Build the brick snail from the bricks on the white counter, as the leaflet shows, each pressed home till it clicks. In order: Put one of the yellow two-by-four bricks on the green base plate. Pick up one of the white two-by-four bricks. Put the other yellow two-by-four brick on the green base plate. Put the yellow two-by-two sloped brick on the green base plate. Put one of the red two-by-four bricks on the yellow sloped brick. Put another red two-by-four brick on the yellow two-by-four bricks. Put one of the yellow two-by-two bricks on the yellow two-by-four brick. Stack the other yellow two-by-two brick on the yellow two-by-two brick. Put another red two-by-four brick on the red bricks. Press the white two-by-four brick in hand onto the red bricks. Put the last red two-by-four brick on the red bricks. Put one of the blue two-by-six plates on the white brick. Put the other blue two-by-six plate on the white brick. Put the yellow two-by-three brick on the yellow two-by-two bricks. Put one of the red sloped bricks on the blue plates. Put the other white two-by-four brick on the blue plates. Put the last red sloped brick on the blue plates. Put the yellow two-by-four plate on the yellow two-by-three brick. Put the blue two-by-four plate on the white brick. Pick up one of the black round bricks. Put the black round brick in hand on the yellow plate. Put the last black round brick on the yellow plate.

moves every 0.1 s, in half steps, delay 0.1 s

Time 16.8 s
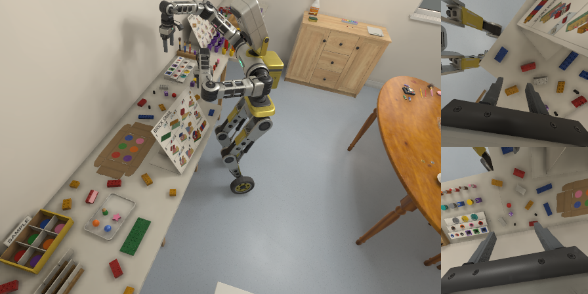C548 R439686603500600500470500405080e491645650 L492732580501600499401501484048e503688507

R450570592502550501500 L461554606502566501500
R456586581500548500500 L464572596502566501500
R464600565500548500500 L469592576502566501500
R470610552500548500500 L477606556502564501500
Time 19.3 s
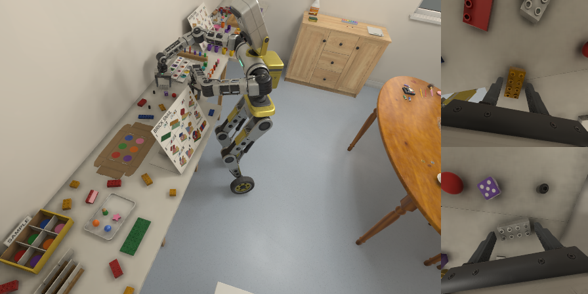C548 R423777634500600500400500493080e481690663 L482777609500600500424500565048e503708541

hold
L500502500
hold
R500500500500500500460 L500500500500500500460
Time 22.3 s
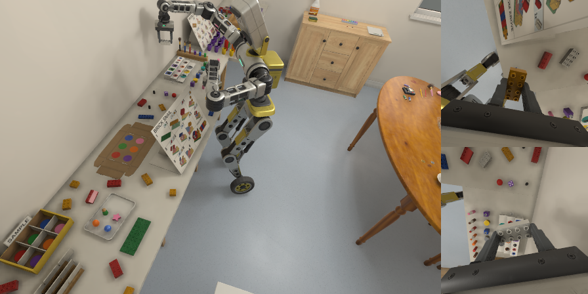C548 R431697645500600500400500493062e495654675 L507741563499600500423499564030e510691491

R523508534
R512510517
L500500500
hold
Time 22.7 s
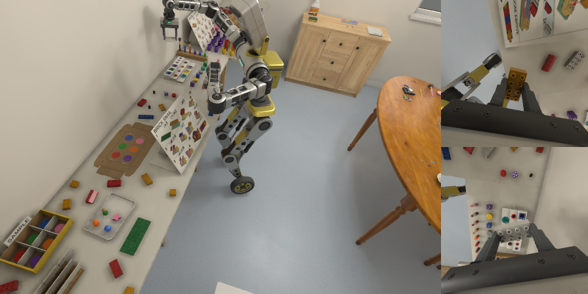C548 R436697653500600500400500493062e500655683 L509742561500600500423500564030e512692489

hold
B499500503
B498500511
B495500522
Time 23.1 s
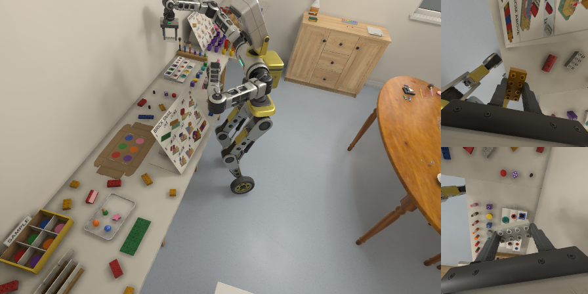C548 R436697652500600500400500492062e500655683 L509742560500600500423500564030e512692488

R499498497 B492500534
B489500545
R499498497502498501500 L501500498 B487499555
R499500497 B485499562
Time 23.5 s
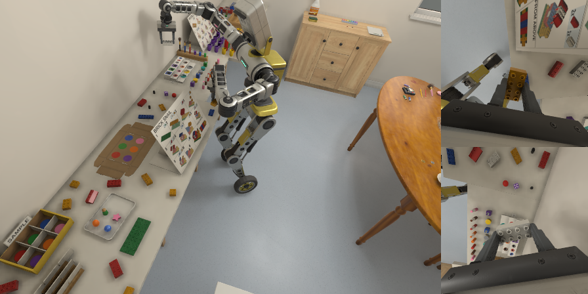C548 R433697637500600500402500481062e494655676 L516742554500600500416500554030e525692484

B484499569
R501500498 B483499574
B482499577
B482498577
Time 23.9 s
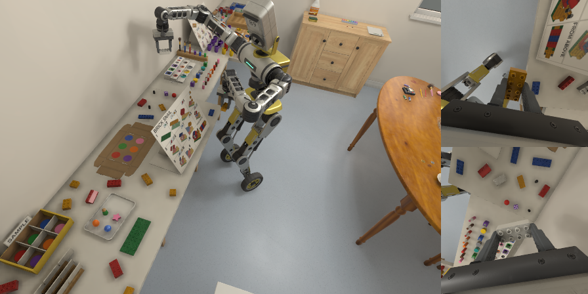C548 R432697607500600501408500460062e484655659 L531742544500600500406500535030e554692478

R500500500499500501500 B482498576
B483499574
B484499570
B486499563
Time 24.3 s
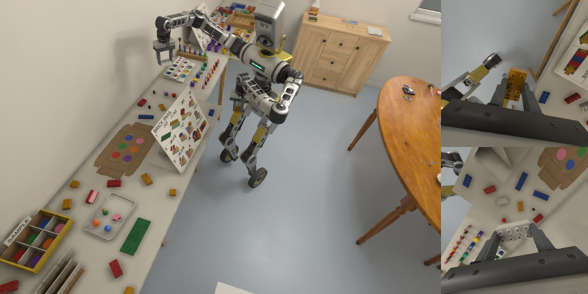C548 R439697577499600500420500440062e478655639 L549742538500600500401500513030e587692478

R499500503 B487499555
B489500546
B492500535
R501500502 B495500524
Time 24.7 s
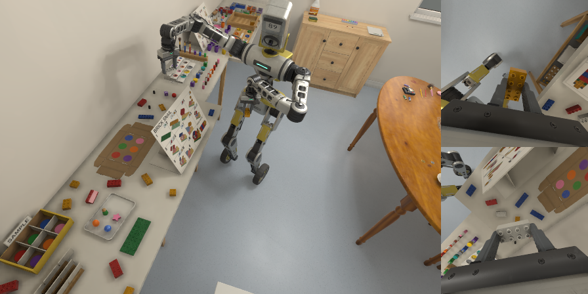C548 R447697557499600500430500428062e476655623 L563742536500600500400500497030e611692483

L498500501 B497500512
R497500503 B502500506
B510500511
B519500523
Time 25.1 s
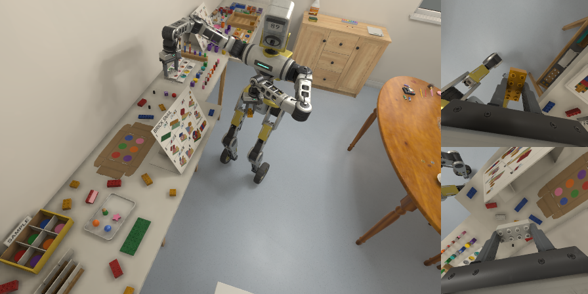C548 R449697552499600500433499426062e475655619 L565742535500600500400500493030e617692485

R500502494 B529501536
B538502547
R501502496 B545502556
R501502496 B551503564
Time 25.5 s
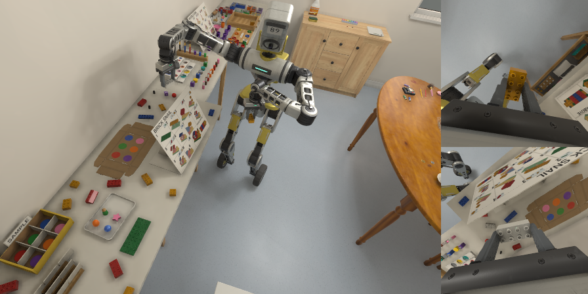C548 R449697523499600500442499418062e468655597 L566742520500600500402500482030e622692478

B556504570
B559504574
R502500498 B561504576
L502500500 B562504577
